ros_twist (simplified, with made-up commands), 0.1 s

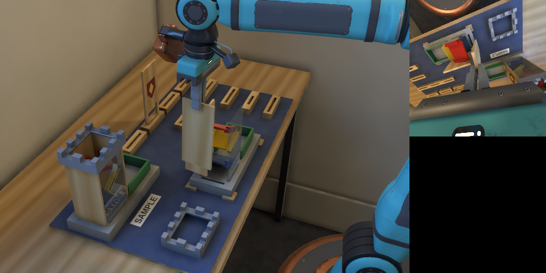R 503 88 271, 2 3 -100, 5 100 3, 5. Camera 120 890 842, 33 -73 -60, -91 -42 0

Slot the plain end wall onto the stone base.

twist: {linear: {x: -0.052, y: -0.038, z: -0.056}, angular: {x: -0.06, y: -0.01, z: 0.15}}
gripper: {position: 0.000}
